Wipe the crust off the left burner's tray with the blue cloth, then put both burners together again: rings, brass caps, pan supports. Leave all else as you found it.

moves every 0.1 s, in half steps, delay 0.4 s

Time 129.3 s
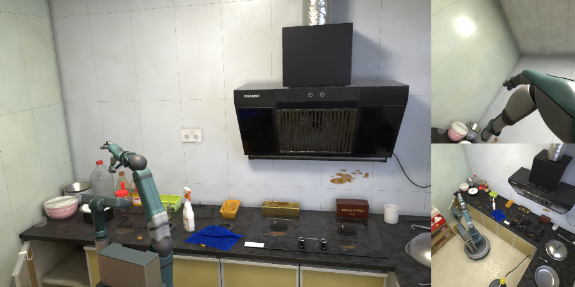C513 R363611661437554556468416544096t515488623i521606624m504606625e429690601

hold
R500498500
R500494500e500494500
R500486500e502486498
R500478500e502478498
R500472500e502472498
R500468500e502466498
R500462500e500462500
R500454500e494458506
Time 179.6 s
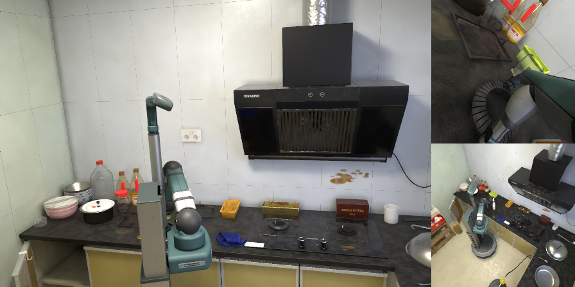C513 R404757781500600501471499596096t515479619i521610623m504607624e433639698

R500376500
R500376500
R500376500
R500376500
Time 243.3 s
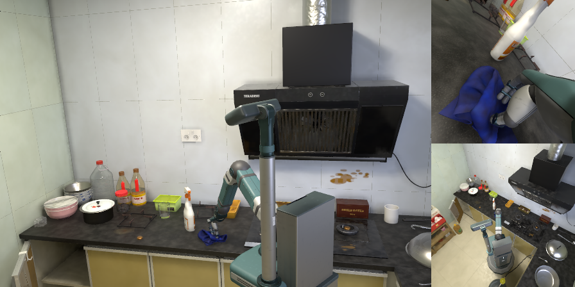C513 R480755743500600499460501592032t512514624i521561625m504561625e517634667

R555466485500508500500
R530490494
hold
hold
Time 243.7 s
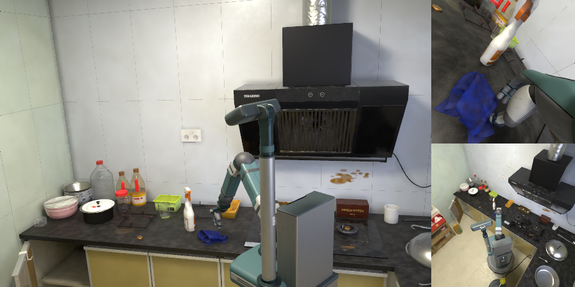C513 R487738741499600501464499593032t513515624i521562626m504561625e522623660

R500500500
B502500504
B506500512
B512500524
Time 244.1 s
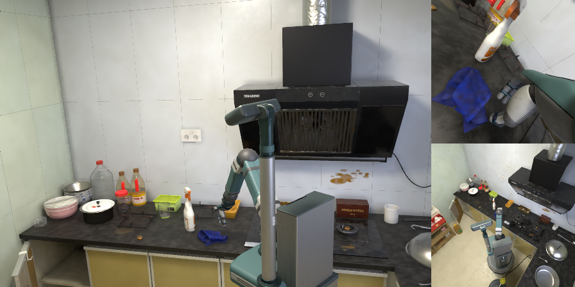C513 R492735740500600501466499594032t513515624i521562626m504561625e526618657

R498502500 B517501536
R498500500 B522501548
R498500500 B526501556
R498500500 B531502563
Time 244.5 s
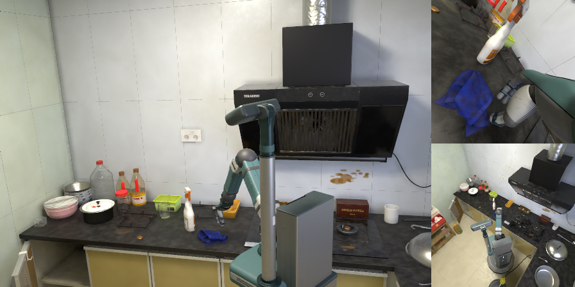C513 R488735739500600501464499593032t513515624i521562626m504561625e524618658

B534502570
B536503574
B537503577
B538503579
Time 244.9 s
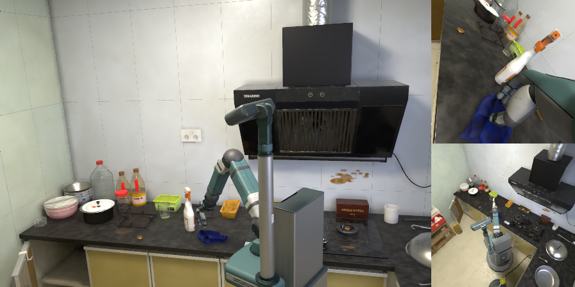C513 R459735735499600501451499587032t513515624i521562626m504561625e509618659

R498500500 B538503577
B537503576
B535503572
B532502566
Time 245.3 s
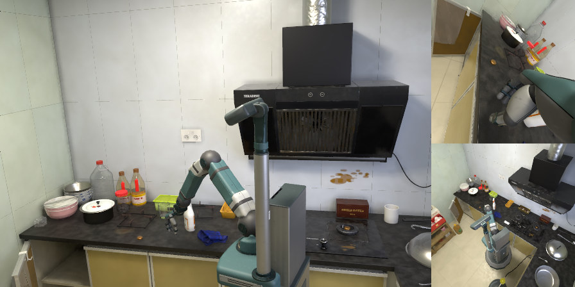C513 R417735720499600500433499574032t513515624i521562626m504561625e483618657

B529502559
R502500500 B525502551
B520501542
B515501530
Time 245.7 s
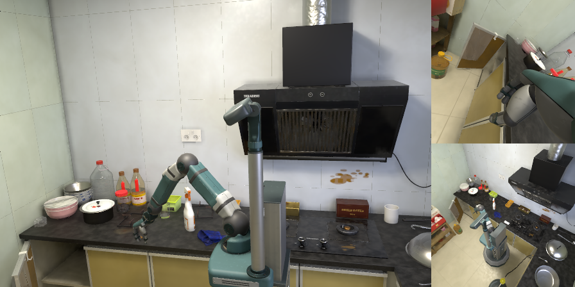C513 R379735696499600500418499557032t513515624i521562626m504561625e457618650

B510501520
R500500502 B504501510
R502500502
hold
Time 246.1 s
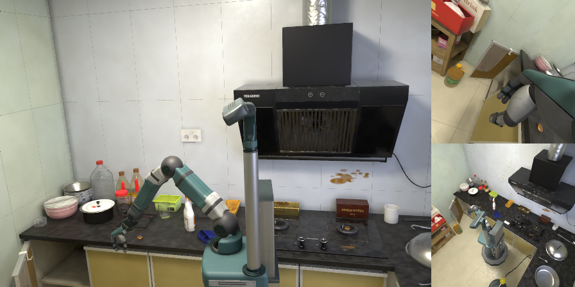C513 R359735676499600500410499544032t513515624i521562626m504561625e441618641

hold
R498500500
hold
hold
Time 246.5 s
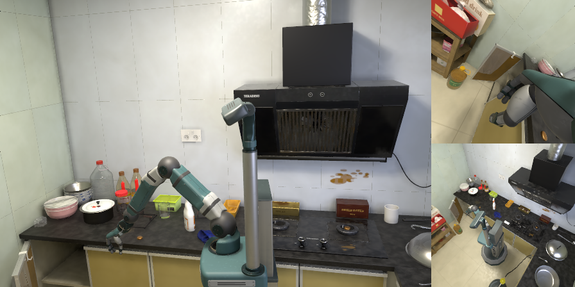C513 R356735673499600500409499542032t513515624i521562626m504561625e438618639

hold
R504502530500506500500t502500500i500516500m500514500 B500500500
R511504565500512500500t502496500i500520500m500520501
R517508595500516500500i500518499m500518500
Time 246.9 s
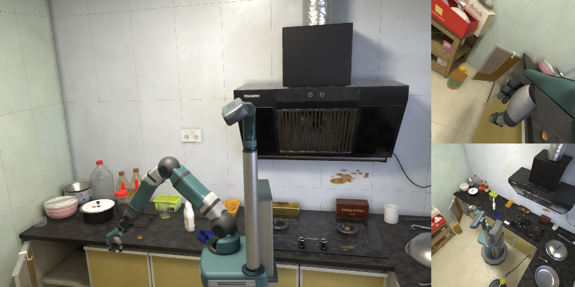C513 R356735673499600500409499542032t513515624i521562626m504561625e438618639

R520508613500520500500m500511500
R522508621500520500500
R522508625500520500500
R524508625500520500500
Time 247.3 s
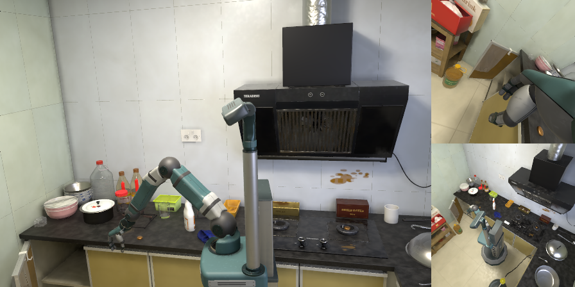C513 R357736682499600500412499547048t515513625i521578626m504575626e438619642

R526510625500518500500
R526510625500518500500
R524508625500518500500
R522508619502516500500
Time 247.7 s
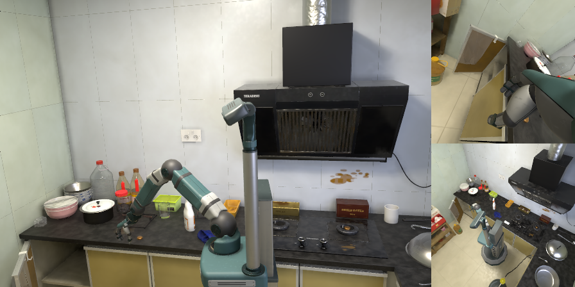C513 R361738707500600500420500560057t515511624i521583625m504583625e439625653

R522508611502514500500
R519506591502512500500
R515504567502508500500
R508502536
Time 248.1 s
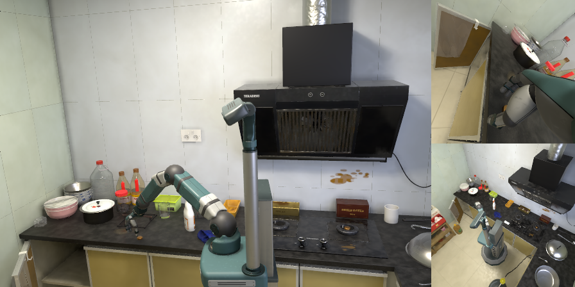C513 R366739734500600499429501570057t515511624i521583625m504583625e440635664

hold
hold
hold
R498520500
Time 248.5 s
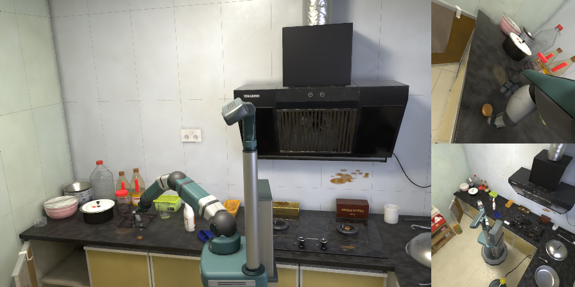C513 R369741751500600500434501575057t515511624i521583625m504583625e441646673

R498542500
R498556500
R498558500
R498550500
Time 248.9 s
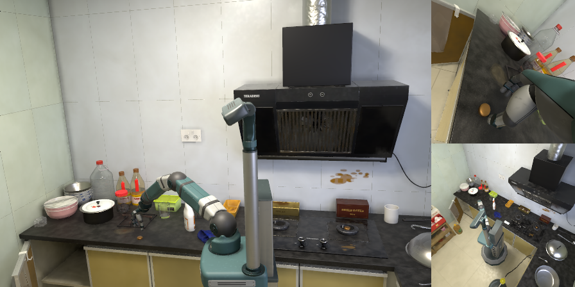C513 R369741752500600500434500575057t515511624i521583625m504583625e442647673

R498538500
R500522498
hold
hold
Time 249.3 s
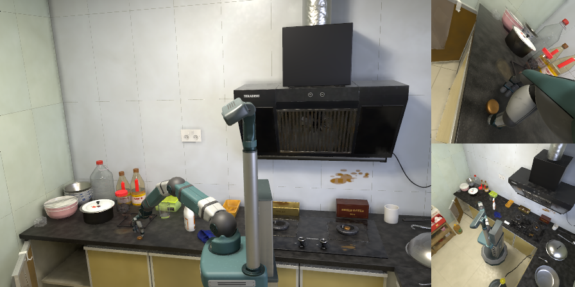C513 R369753752500600500434500575057t515511624i521583625m504583625e440654675

hold
hold
R500502500
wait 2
Rt500506500i500494500m500495500
hold
Rm500495500
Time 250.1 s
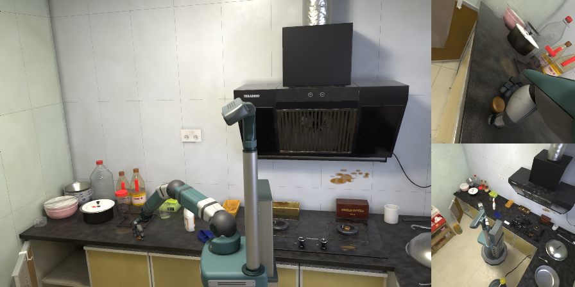C513 R368757752500600500434500575057t515511624i521583625m504582625e439658676

Rt500505500i500495500m500495500
Rm500495500
Rt500504500i500496500m500495500
Rt500504500i500496500m500495500
Rt500505500i500496500m500495500
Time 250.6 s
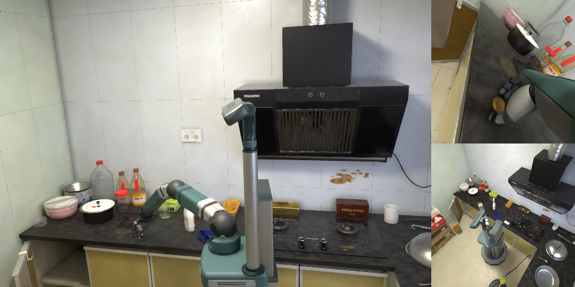C513 R368757752500600500434500575047t515515625i521577625m504578625e439658676

Rt500505500i500496501m500495500
Rt500505500i500496501m500495500
Rt500506500i500495500m500495500
Rt500506500i500493500m500495500
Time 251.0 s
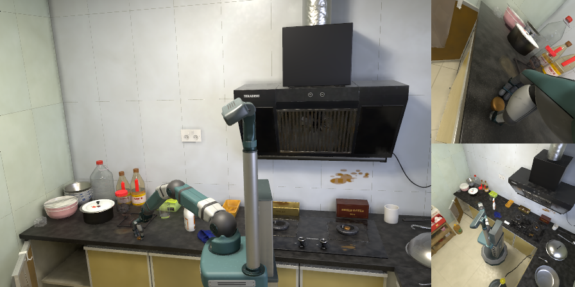C513 R368757751500600500434500575039t515518625i521572625m504571625e439658676

Rt500501500i500493500m500500499
R500502500t500506499i500497499m500498499
Rt501512497i500494497m500497498
Rt501519495i500491496m500495498
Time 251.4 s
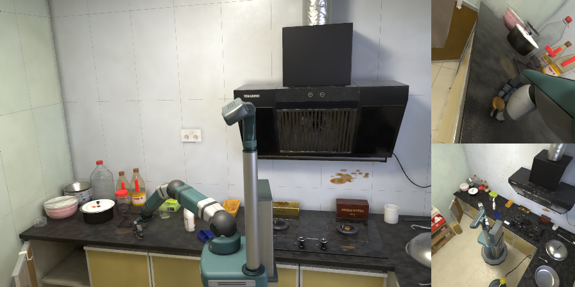C513 R368757752500600500434500575030t515522625i521568626m504566626e439658676

Ri500489497m500494498
hold
hold
R500474500
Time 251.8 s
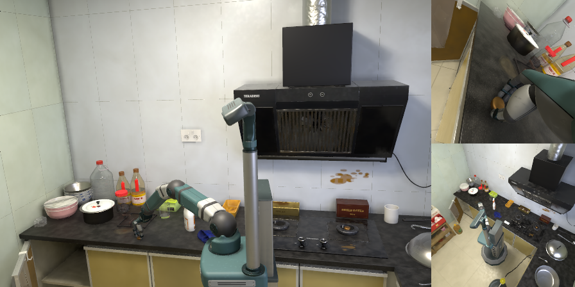C513 R368757752500600500434500575028t515523625i521566625m504566625e439658676

R500444500500502502500
R504414504
R510398507500502500500
R519392513500504500500
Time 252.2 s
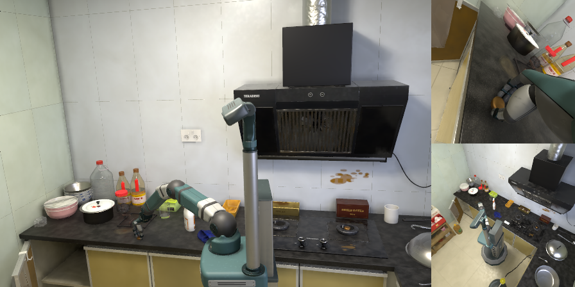C513 R368757751500600500434500575027t515524624i522566626m504566625e439658676

R527392521500506500500
R537394528500506500500
R540400532500508498500
R540402532498508498500
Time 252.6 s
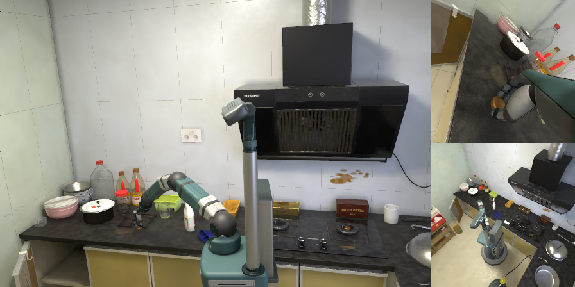C513 R370738753499600500435499576027t515524624i522566626m504566625e442647674

R540408532500508500500
R535420528500506500500
R529436522500506500500
R515464513
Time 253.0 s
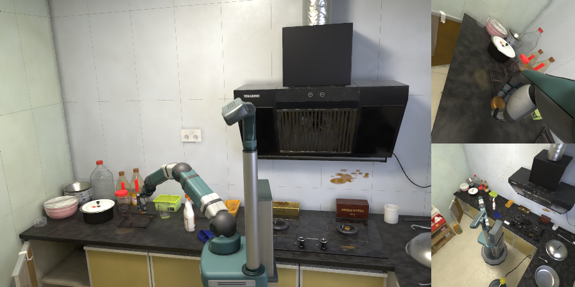C513 R377716759499600500440499580027t515524624i522566626m504566625e448635672

hold
R502500502
hold
hold
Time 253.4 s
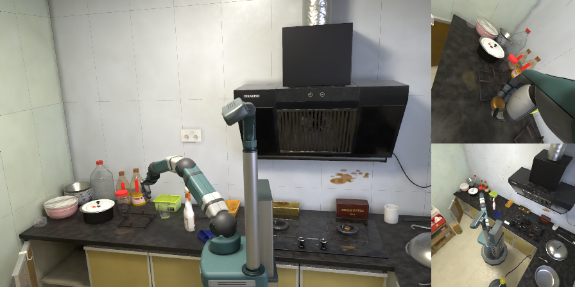C513 R384700764499600500443499582027t515524624i522566626m504566625e453629671

hold
Rt502517496 B503500501
B512500505
B525500511
B537501517
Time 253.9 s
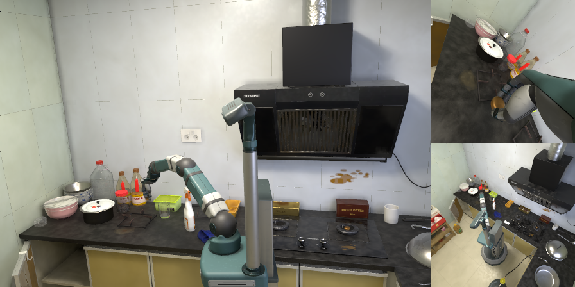C513 R384700764499600500443499582027t515524624i522566626m504566625e453629671

B547501522
R498500498 B555501524
B562501526
B565502530
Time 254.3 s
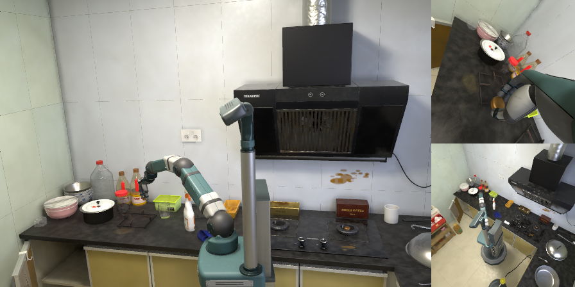C513 R377699762499600500442499582027t515524624i522566626m504566625e447629671

B564502531
B561502528
B555501524
B547501521
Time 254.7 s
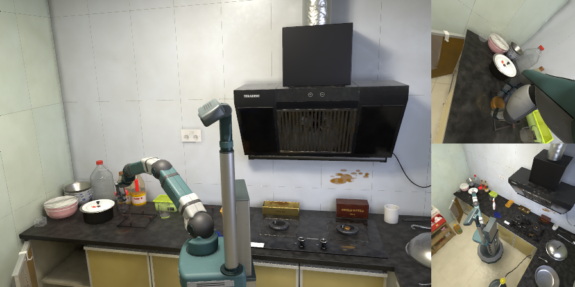C513 R344700753499600500436499577027t515524624i522566626m504566625e421629667

B536501516
R504496500 B524500511
B511500504
B503500500
